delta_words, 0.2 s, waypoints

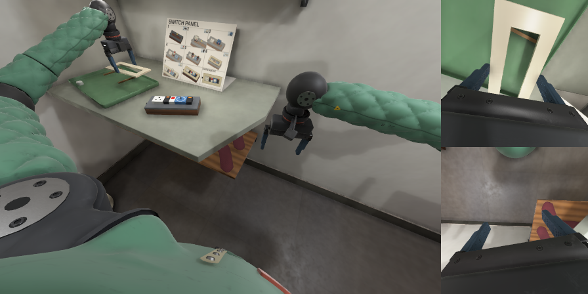R 210 387 342, 0 100 -2, -98 0 21, 110. L -501 295 837, -2 100 0, 45 1 89, 99. Base. Camera 1194, 0 74 67, 100 0 0

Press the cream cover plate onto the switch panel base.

R right 0 cw 1 L right 50 near 50 ccw 4 tipright 1 close 10 B500500501
